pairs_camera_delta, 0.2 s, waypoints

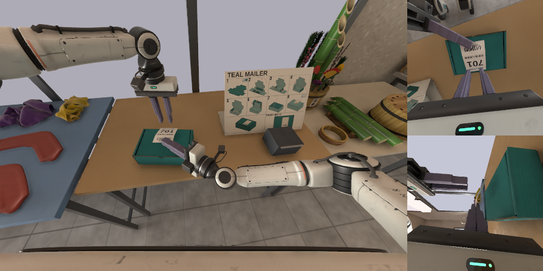R -143 24 514, -81 -41 42, 0 72 70, 0. L -150 -65 539, -1 64 76, -100 -2 1, 26. Base. Head 0 50. Camera 541, 0 -64 -77

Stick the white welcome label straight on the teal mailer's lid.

R: position x=+2 y=-1 z=+1 rotation rx=+0.0 ry=+0.3 rz=+0.4 grip=+1 | L: position x=+0 y=+0 z=+0 | head pan=+0.1 tilt=+0.0
